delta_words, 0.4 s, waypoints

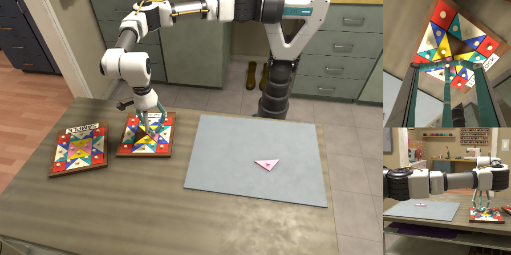R -191 726 654, 0 100 1, 4 -1 100, 7, tips 0 -9 199, 9 6 199, -8 5 199. Base. Camera 758, -5 73 68, 100 7 0

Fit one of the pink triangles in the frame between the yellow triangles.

R down 2 tipaway 0 close 7t500507498i491494496m511495496 B500500500
